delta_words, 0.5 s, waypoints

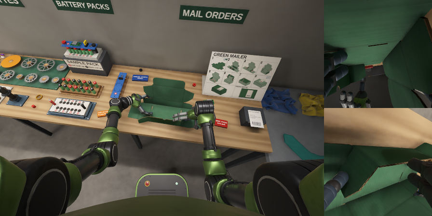R 115 810 388, -63 77 13, -77 -60 -22, 85, tips 0 -52 145, 12 50 147, -12 50 147. L -72 841 500, 84 54 -2, 17 -23 96, 85, tips 0 51 146, 12 -51 147, -12 -50 146. Base. Head 0 60. Camera 878, 0 87 50, 100 0 0

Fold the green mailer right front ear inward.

R left 69 up 4 near 7 tipaway 0 open 1t500500501i500500500m500501500 L right 1 down 11 near 2 tipaway 2 close 1t500499501i500500502m500500500 B500500500
